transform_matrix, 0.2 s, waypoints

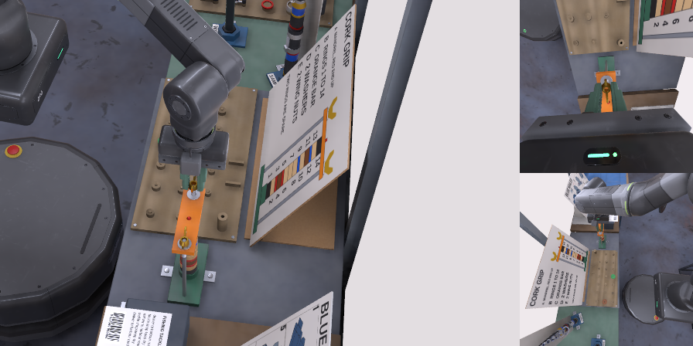R 558 -323 218, 1 0 -100, 100 9 1, 15. Base. Camera 753 -1185 1402, -6 61 -79, 98 18 7
matrix: -0.089 0.996 0.006 0.558 0.996 0.089 0.000 -0.323 -0.001 0.006 -1.000 0.218; gripper: 0.015
base: 0.000 0.000 0.000

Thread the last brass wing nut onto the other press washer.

matrix: -0.096 0.995 0.000 0.558 0.995 0.096 0.001 -0.323 0.001 0.000 -1.000 0.202; gripper: 0.000
